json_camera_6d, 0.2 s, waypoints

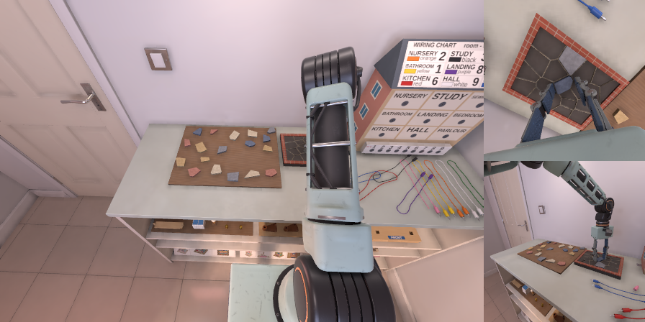R 309 -72 902, 0 63 78, -69 57 -46, 50. Base. Camera 707, 0 -62 -78
{"arm": {"position": [0.309, -0.072, 0.902], "rotation": [0.728, 0.535, -0.428, -0.685, 0.567, -0.458], "gripper": 0.050}, "base": [0.000, 0.000, 0.000]}

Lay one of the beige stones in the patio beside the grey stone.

{"arm": {"position": [0.308, -0.074, 0.900], "rotation": [0.734, 0.530, -0.424, -0.679, 0.571, -0.462], "gripper": 0.058}, "base": [0.000, 0.000, 0.000]}
